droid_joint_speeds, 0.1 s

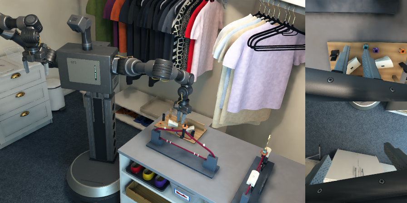R joints 143 32 -89 127 -84 53 -171, 337 -191 461, 0 0 -100, 0 100 0, 110. L joints 116 39 98 116 64 8 -103, 182 646 155, 8 -4 -100, -61 -79 -2, 27. Torso joints 750. Base. Camera 1605 664 1111, -85 -12 -51, -17 98 4

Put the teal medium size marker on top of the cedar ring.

[-0.01, 0.00, -0.01, 0.00, 0.00, -0.01, -0.01, 0.00, -0.45, 0.19, 0.52, 0.08, -0.30, -0.49, -0.36, 0.76, 0.003, 0.000, 0.000, 0.00]
